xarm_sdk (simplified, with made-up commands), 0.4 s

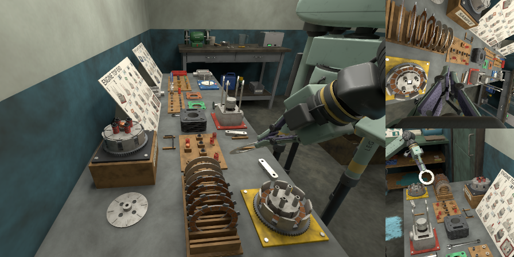R 558 -25 206, -12 -62 -77, -32 -71 62, 1. Base. Camera 903 116 431, -58 -64 -51, -75 67 1
arm.set_servo_cartesian([558.3, -25.1, 206.0, 141.1, -6.3, -18.9])
arm.set_gripper_position(8)
base.move(0.0, 0.0, 0.0)

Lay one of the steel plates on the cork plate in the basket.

arm.set_servo_cartesian([542.6, 73.6, 165.9, 112.6, -2.6, -5.9])
arm.set_gripper_position(0)
base.move(-0.1, 0.0, 0.0)
